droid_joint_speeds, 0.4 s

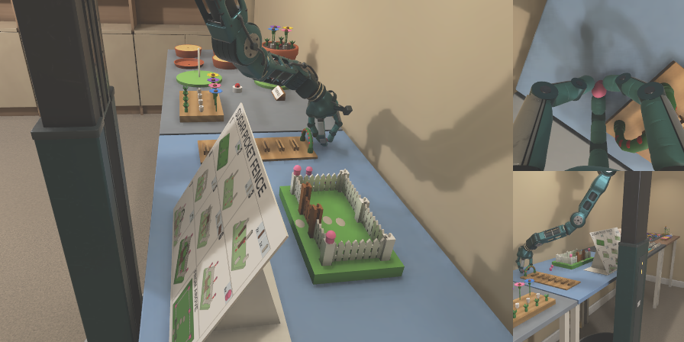R joints -39 23 47 -54 -34 -109, 517 258 27, 24 2 -97, -97 -7 -24, 14, tips 0 -14 152, 13 8 152, -15 8 152. Torso joints 822. Base. Camera 76 -784 559, 18 84 -51, 98 -18 5

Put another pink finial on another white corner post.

[0.03, -0.28, 1.00, 0.24, -0.98, -0.18, 1.00, 0.000, 0.000, 0.000, 0.000, 0.000, 0.000, 0.000, 0.000, 0.000, 0.000, 0.000, 0.000, 0.000]
